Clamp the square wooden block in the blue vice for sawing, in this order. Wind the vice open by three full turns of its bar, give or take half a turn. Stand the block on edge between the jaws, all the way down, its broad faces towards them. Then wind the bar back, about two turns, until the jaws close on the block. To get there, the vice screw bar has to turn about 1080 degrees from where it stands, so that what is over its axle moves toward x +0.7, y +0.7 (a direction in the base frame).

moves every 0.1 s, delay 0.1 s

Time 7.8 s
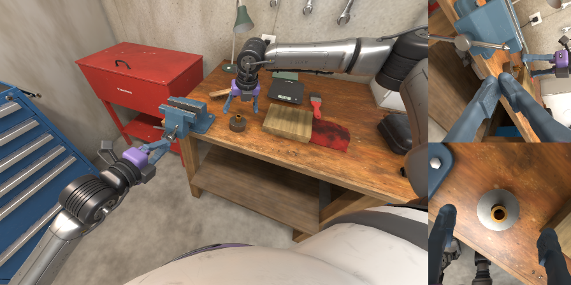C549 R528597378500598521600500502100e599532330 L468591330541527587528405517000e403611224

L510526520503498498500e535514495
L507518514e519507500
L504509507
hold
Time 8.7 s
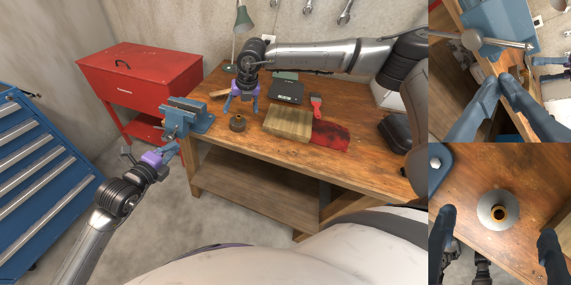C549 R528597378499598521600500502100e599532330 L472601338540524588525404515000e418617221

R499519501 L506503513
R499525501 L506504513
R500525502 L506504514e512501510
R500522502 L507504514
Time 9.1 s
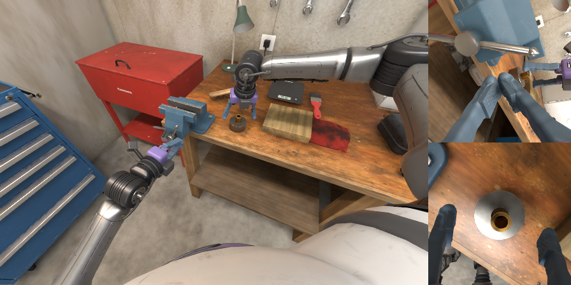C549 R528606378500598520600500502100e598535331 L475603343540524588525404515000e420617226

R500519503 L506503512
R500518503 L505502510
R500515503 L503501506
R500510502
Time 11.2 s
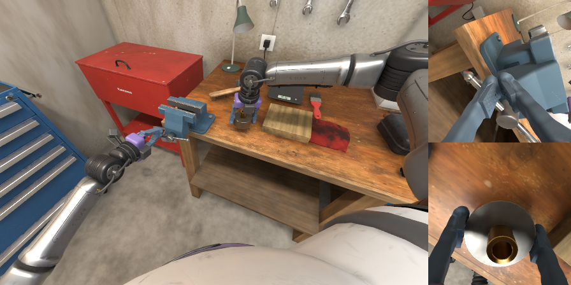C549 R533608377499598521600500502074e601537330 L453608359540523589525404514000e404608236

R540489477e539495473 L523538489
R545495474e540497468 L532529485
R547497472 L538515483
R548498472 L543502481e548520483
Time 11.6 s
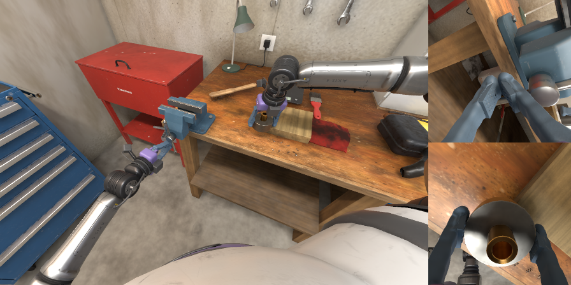C549 R548604367499598521600500502074e618535318 L460619355540523589525404514000e411613231

R548498471 L540486483e550516485
R547497471 L533472486e541510492
R547496472 L520462492e526503501
R547497472 L508457497
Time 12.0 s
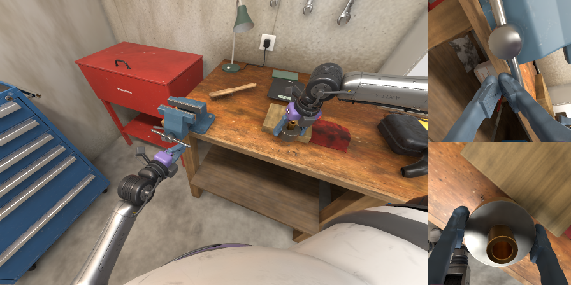C549 R569604355499598521600500502074e634538298 L474615348540525588525405515000e429619224

R548498471 L497454503
R548498471 L485459508
R544499473 L472470513
R539502476e505509450 L465481515
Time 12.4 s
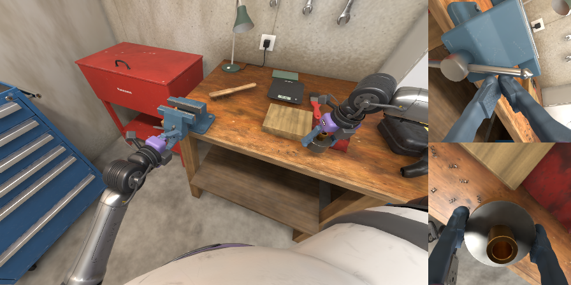C549 R590604343499598521600501502074e644542272 L473599349540525588525405516000e429618230

R529511482 L461495516
R518519489 L460508516
R509519494 L465523514e478495498
R504514497 L472533511
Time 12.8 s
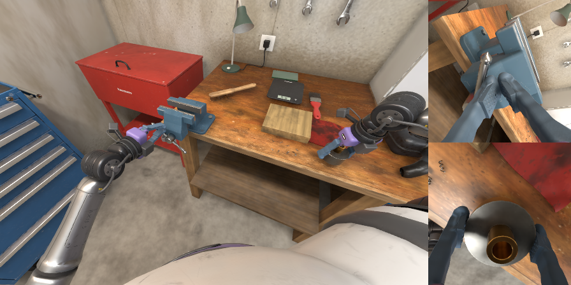C549 R603610335499598521600500502074e645544256 L459596355541524588525404515000e416614235

R501510498 L484533506
R500506499 L492527503
R500502500 L497518501
hold
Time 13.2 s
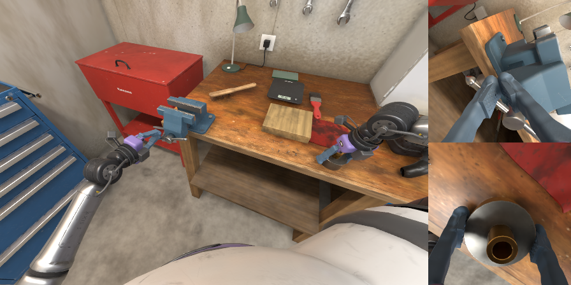C549 R605617334500598521600500502074e645543256 L451608358540524588525404514000e412612233

hold
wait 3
R499496499
hold
hold
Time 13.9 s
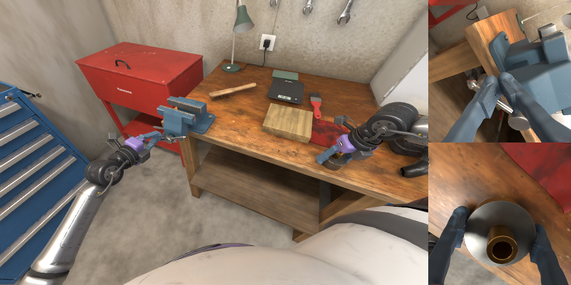C549 R605617334500598521600500502074e645543256 L451609358540524588525404515000e412613232

hold
R499499500500500500527 L502509498
R499498500 L506518497
R500492499 L515528492499500500500
R501487500 L524531489
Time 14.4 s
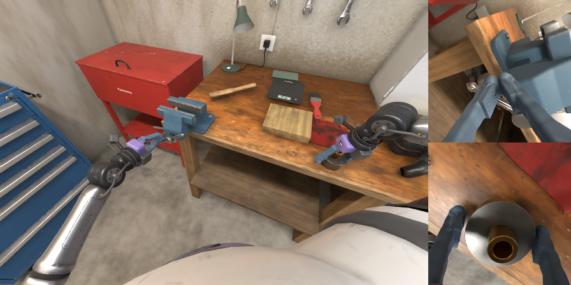C549 R605616334500598521600500502082e645543256 L452611358540523589525404514000e412613232

R500476500 L533525485
R500466502500501500500e500505494 L538513484
R503467512500503502500 L541500483
R506474525500506503500 L539485484
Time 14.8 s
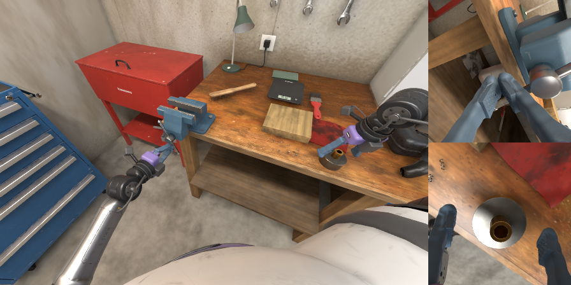C549 R605605334500598521600500501100e646544254 L464620352539523589525404514000e423618225

R509488539500509505500 L530470488e524504497
R510500548500511507500 L519460493e508500506
R511505552500512507500 L507456499e498497513
R511505553501512506500 L497453504
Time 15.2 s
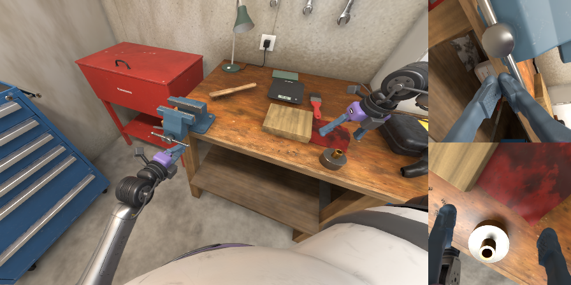C549 R608599350495598521599508489100e645543265 L475612346539526588525405517000e432620223

R511505553501512507500 L483459510
R511505552501512507500 L472470514
R510505549501512506500 L464481516
R509505543501510505500 L461493516
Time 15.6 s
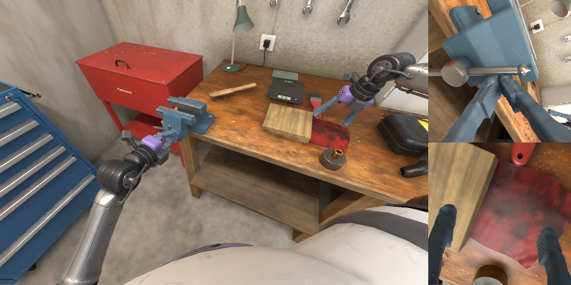C549 R613601373488597522594518471100e641540284 L469597349540525588525405516000e426617231

R507504531501507503500 L466502515
R504503519501505502500 L475507511
R502502509 L487506506
hold
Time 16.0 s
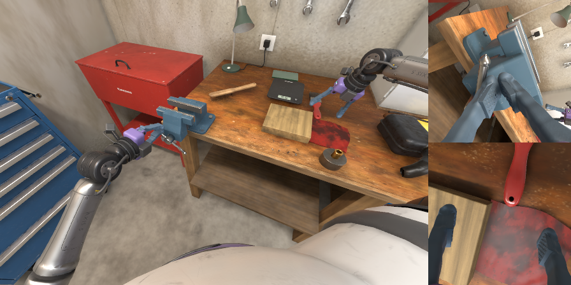C549 R616602387485596525589524460100e636539295 L457597354541524588525404515000e415613234

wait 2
L499501500
hold
R501500500
hold
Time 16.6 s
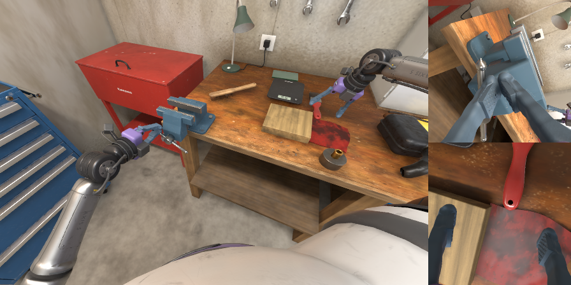C549 R616603388485596525588524460100e636539296 L455597355540524588525404515000e415613234

hold
L500500500
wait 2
Le495498501
Le487495502
R500500500500500500460 L499501501e484493502
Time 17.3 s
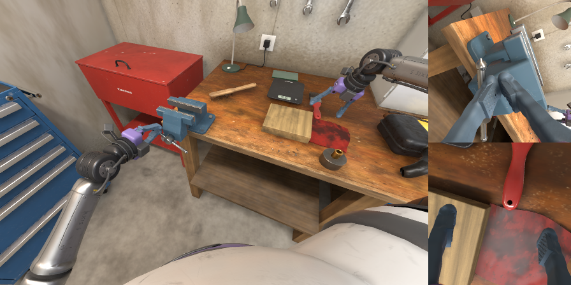C549 R616603388485596525588524460100e636539296 L455597355540524588525404515000e414613234

R500500500500500500460 L495506502e491496500
R500501500500500500460 L490513504e495498497
R500504500500500500460 L488525505
R499508501500500500460 L490534504
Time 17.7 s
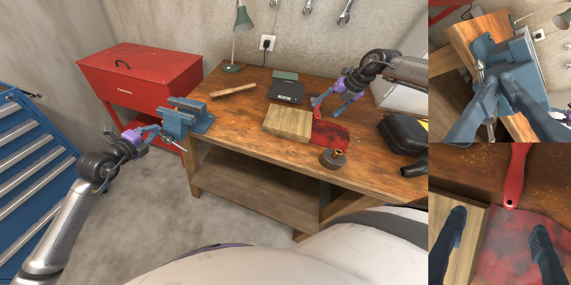C549 R616603388485596525588525460065e635539296 L453599356540524588525404514000e409611234

R499514501500500500460 L497539501
R499519501500500500464 L504542498
R498520502 L515537493
R498519502 L524530490
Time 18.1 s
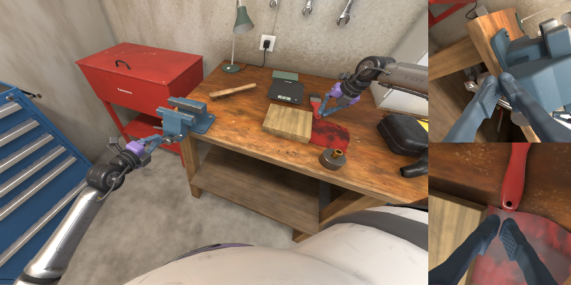C549 R616607388485596525588525460003e635539297 L452611356540523589524404514000e408612231

R495513503 L531521487
R491506505 L536512485
R488501509 L538500485
R487500512 L536488486
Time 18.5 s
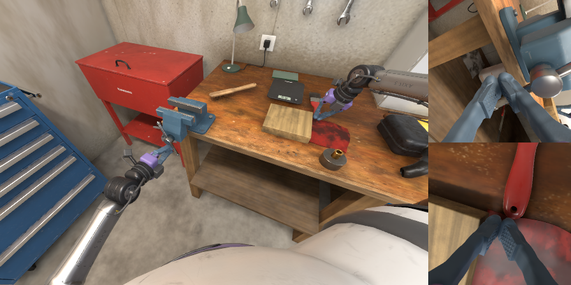C549 R614614389485596525588524460000e634540299 L463621350539523589525404514000e418617225

R484500516500500500500 L530475489
R481500519e485496522 L522468492e516504499
R479500520 L512463496e516502506
R479499520 L504460500e513500510
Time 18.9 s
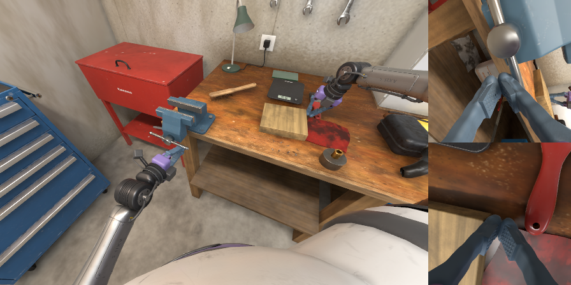C549 R607614396485596525588524460000e629539306 L474613345539525589525405516000e429620222

R479500517 L499464503
R477500516 L495475504
R475501515 L495489503
R475500514
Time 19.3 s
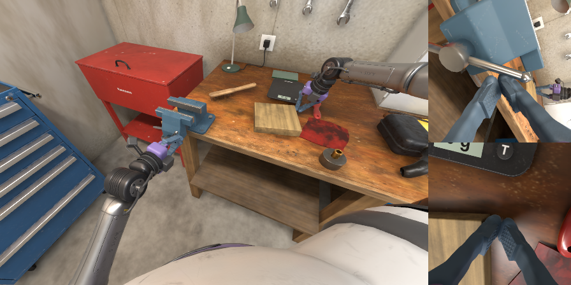C549 R597614404485596525588524460000e621539315 L474600345540524588525404515000e432619226

R474500512
R473500511
R472500509
R472500508
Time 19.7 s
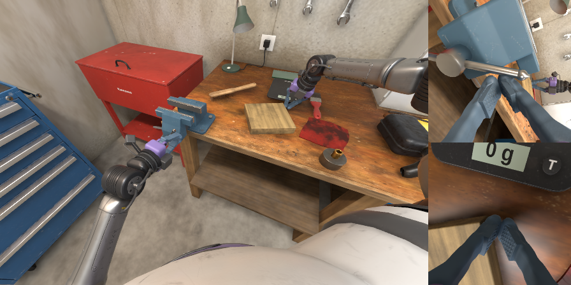C549 R588614409485596525588524460000e614539321 L473599346540524588525404515000e431619227

R472500506
R472501505
R472500504
R472500502
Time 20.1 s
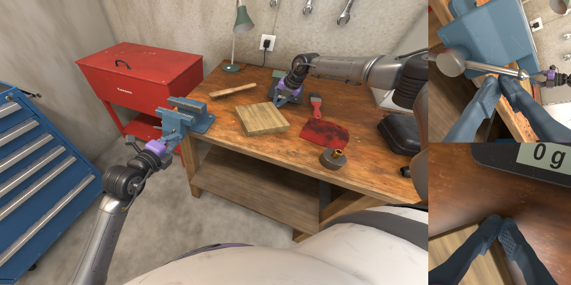C549 R574614412485596525588524460000e608539326 L473599346540524588525404515000e431619226

R473500501
R476500500
R482500499
R489501499
